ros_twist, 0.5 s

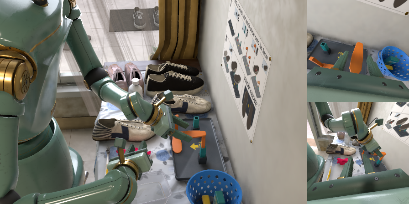R 481 -198 222, 11 95 -29, 91 2 42, 28. L 624 -58 162, 80 13 -58, 16 -99 1, 55. Base. Camera 587 -969 1028, -6 77 -63, 100 8 0

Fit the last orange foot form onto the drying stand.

right_twist: {linear: {x: 0.029, y: 0.078, z: -0.018}, angular: {x: -0.25, y: 0.12, z: -0.02}}
right_gripper: {position: 0.028}
left_twist: {linear: {x: -0.126, y: 0.026, z: 0.058}, angular: {x: -0.71, y: -0.22, z: -0.15}}
left_gripper: {position: 0.055}
cmd_vel: {linear: {x: 0.000, y: 0.000}, angular: {z: 0.000}}
